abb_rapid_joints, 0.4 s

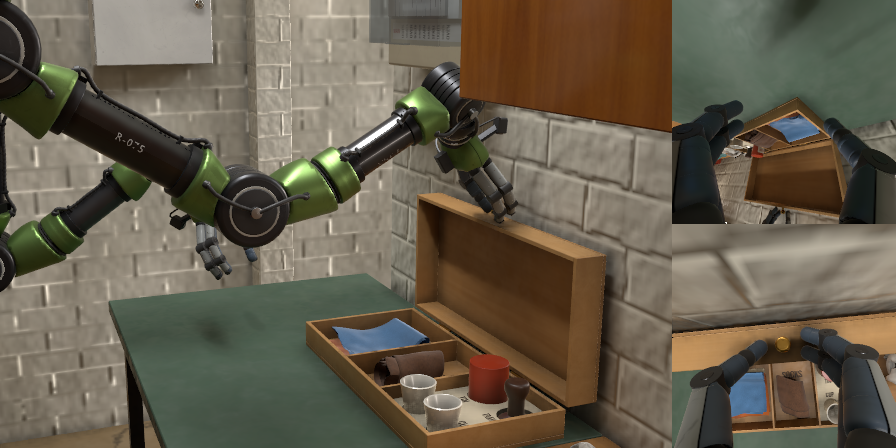R joints 0 50 71 40 -88 89, 826 -149 289, 53 0 -85, 0 -100 0, 36, tips 0 -27 145, 12 26 147, -12 26 146. L joints -9 -11 137 -17 -81 -120, 471 153 157, 35 -35 -87, 70 71 0, 89, tips 0 54 145, 12 -52 147, -12 -53 147. Torso joints 612. Base. Camera 91 -1365 586, 34 91 -23, 94 -35 0
T_ROB_R: MoveAbsJ [-0.2,49.6,70.6,39.8,-88.4,88.8], vmax, fine, tool0;
T_ROB_R: g_MoveTo 35.9;
T_ROB_R: Set_thumb [0.0,-27.0,145.4];
T_ROB_R: Set_index [11.5,26.2,146.7];
T_ROB_R: Set_middle [-11.5,25.7,145.9];
T_ROB_L: MoveAbsJ [-8.6,-10.9,137.4,-17.3,-81.1,-119.5], vmax, fine, tool0;
T_ROB_L: g_MoveTo 89.3;
T_ROB_L: Set_thumb [0.0,53.8,145.4];
T_ROB_L: Set_index [11.5,-52.3,146.9];
T_ROB_L: Set_middle [-11.5,-52.8,146.5];
Set_torso [612.1];
Set_base [0.0,0.0,0.0];

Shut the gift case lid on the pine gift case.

T_ROB_R: MoveAbsJ [-0.2,51.3,67.9,39.7,-89.4,89.7], vmax, fine, tool0;
T_ROB_R: g_MoveTo 26.6;
T_ROB_R: Set_thumb [0.0,-22.0,145.4];
T_ROB_R: Set_index [11.5,21.2,146.7];
T_ROB_R: Set_middle [-11.5,22.5,146.7];
T_ROB_L: MoveAbsJ [-8.6,-10.8,137.2,-17.2,-81.2,-119.6], vmax, fine, tool0;
T_ROB_L: g_MoveTo 89.9;
T_ROB_L: Set_thumb [0.0,54.3,146.0];
T_ROB_L: Set_index [11.5,-52.6,146.8];
T_ROB_L: Set_middle [-11.5,-53.1,146.5];
Set_base [0.1,0.0,0.0];
